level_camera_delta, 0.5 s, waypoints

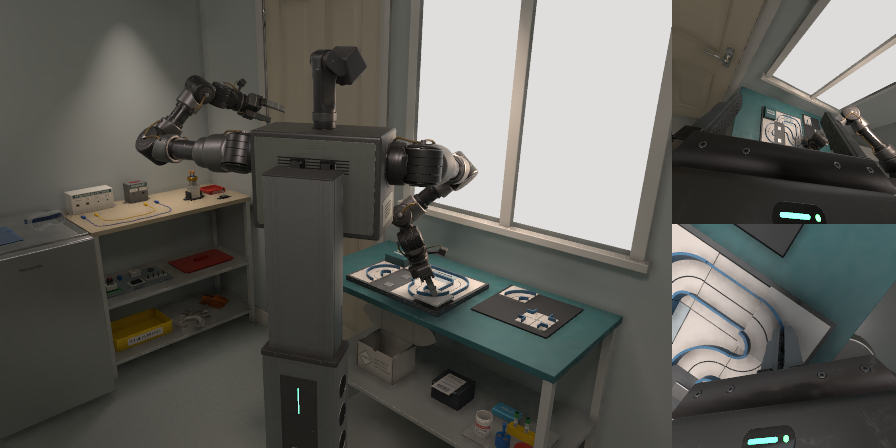R 332 812 1706, 42 91 -1, 1 -2 -100, 4. L -220 259 2011, 85 36 40, 52 -41 -75, 110. Base. Camera 1690, 0 32 95, 100 0 0

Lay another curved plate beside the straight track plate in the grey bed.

R500519500501500500496 L500500500
